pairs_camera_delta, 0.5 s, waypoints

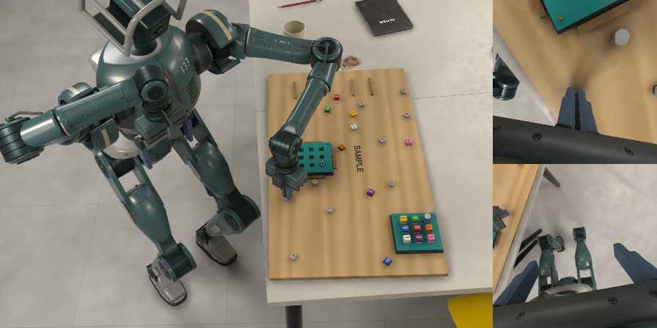R -183 -35 1471, 8 65 76, -75 54 -38, 110. L 117 85 1779, 8 65 76, 78 43 -45, 3. Base. Camera 1450, -8 -65 -76

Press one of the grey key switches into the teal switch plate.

R: position x=+0 y=+0 z=+0 | L: position x=+3 y=-20 z=-15 rotation rx=-0.1 ry=-1.1 rz=-1.3 grip=-3 | base forward=+0 left=+0 turn_left=+0.0
